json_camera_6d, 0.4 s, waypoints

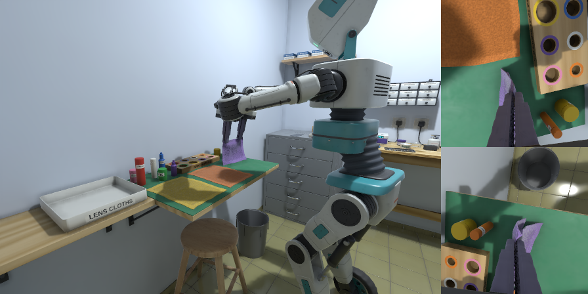R 112 -58 1227, -17 95 26, 79 29 -54, 3. L 28 -35 1121, -9 93 36, -78 -29 55, 3. Base. Camera 336, -1 -98 -21
{"right": {"position": [0.112, -0.058, 1.227], "rotation": [0.589, -0.109, 0.800, 0.789, 0.291, -0.541], "gripper": 0.003}, "left": {"position": [0.028, -0.035, 1.121], "rotation": [-0.614, 0.235, -0.754, -0.785, -0.286, 0.550], "gripper": 0.003}, "base": [0.000, 0.000, 0.000]}

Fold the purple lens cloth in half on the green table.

{"right": {"position": [0.112, -0.072, 1.224], "rotation": [0.587, -0.107, 0.803, 0.783, 0.326, -0.529], "gripper": 0.004}, "left": {"position": [0.027, -0.049, 1.117], "rotation": [-0.616, 0.237, -0.751, -0.779, -0.325, 0.536], "gripper": 0.004}, "base": [0.000, 0.000, 0.000]}
